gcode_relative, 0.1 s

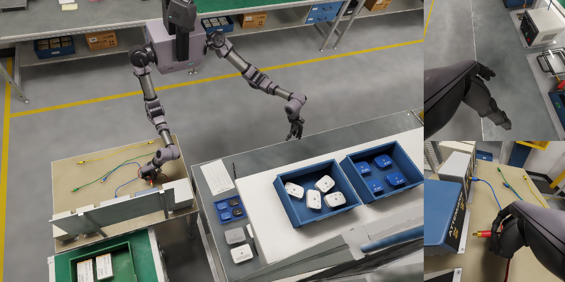R 534 -352 44, 36 -3 -93, -46 -88 -15, 0, tips 15 38 108, 21 51 109, 5 45 63, -12 43 56, -28 40 51. L 645 511 226, 43 -35 -83, 9 -90 42, 96, tips 15 12 123, 26 -106 124, 5 -106 125, -16 -106 122, -40 -102 103. Base. Camera 1203 -380 1561, -45 27 -85, 38 92 9

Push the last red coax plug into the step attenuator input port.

T1 G91 G1 X0.2 Y-0.2 Z0.8 A-0.5 B0.0 C0.0 S0.0
